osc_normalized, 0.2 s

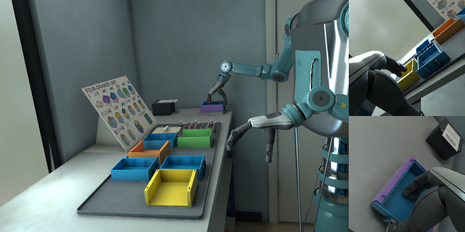R 367 -592 842, -23 5 -97, 94 -24 -24, 58, tips 15 8 125, 21 79 126, 4 82 125. L 387 245 882, 42 0 -91, -91 0 -42, 96, tips 15 12 123, 21 -106 124, 4 -106 125. Base. Camera 550 993 1184, 5 -97 -23, -100 -2 -9

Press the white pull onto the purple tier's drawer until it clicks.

[-0.002, 0.003, 0.023, 0.000, 0.000, 0.000, 0.12, 0.000, 0.008, -0.003, 0.000, 0.009, 0.000, 0.000, 0.000, 0.000, 0.000, 0.000, 0.000, 0.000, 0.000, 0.000, -1.00, 0.000, 0.000, 0.000, 0.000, 0.000, 0.000, 0.000, 0.000, 0.000, 0.000, 0.000, 0.000]
